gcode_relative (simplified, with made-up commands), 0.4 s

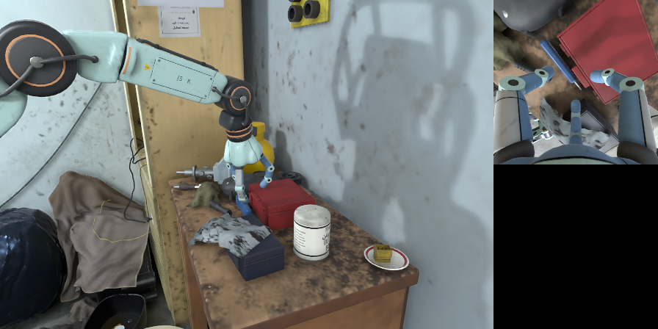R 555 378 772, 13 24 -96, 67 -73 -9, 66, tips 0 -45 147, 29 17 145, -39 22 147. Camera 563 -358 1084, -2 95 -32, 100 1 -4

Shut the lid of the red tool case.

G91 G1 X-16.3 Y-11.1 Z58.0 A7.5 B-10.7 C-2.8 S66.3
